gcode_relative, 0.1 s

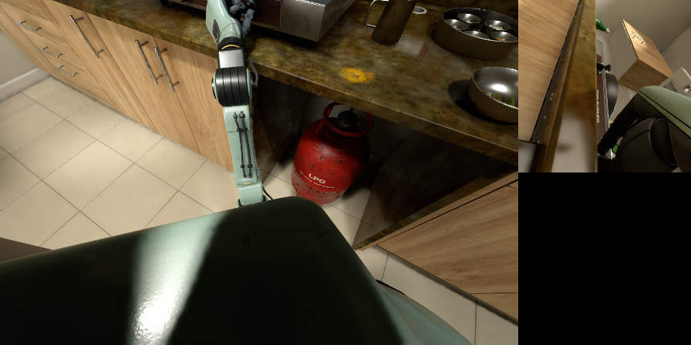R 160 674 912, 71 71 1, -65 65 39, 0, tips 18 44 148, 22 67 149, 8 53 78, -13 51 69. Base. Head 76 58. Camera 46 66 1129, 13 52 -85, 97 -24 0

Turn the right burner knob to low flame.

G91 G1 X0.0 Y-0.1 Z-0.5 A-4.3 B-4.3 C1.0 S0.0
M100 (thumb) 0.5 1.1 -1.0
M100 (index) 0.6 -1.0 -1.5
